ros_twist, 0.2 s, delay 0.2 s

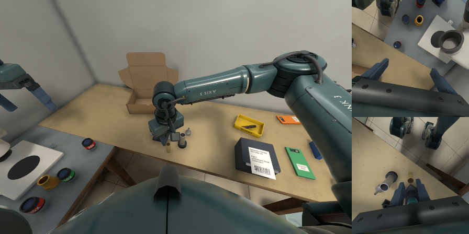R 368 15 86, -1 1 -100, -51 86 1, 30. L 408 431 243, 0 0 -100, 0 100 0, 110. Base. Head -3 46. Camera 110 -4 480, 70 -3 -72, -5 -100 0

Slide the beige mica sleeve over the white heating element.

right_twist: {linear: {x: -0.002, y: 0.000, z: -0.002}, angular: {x: 0.00, y: 0.00, z: 0.00}}
right_gripper: {position: 0.030}
left_twist: {linear: {x: 0.000, y: 0.000, z: 0.000}, angular: {x: 0.00, y: 0.00, z: 0.00}}
left_gripper: {position: 0.110}
cmd_vel: {linear: {x: 0.000, y: 0.000}, angular: {z: 0.00}}
head: {pan: 0.00, tilt: 0.00}
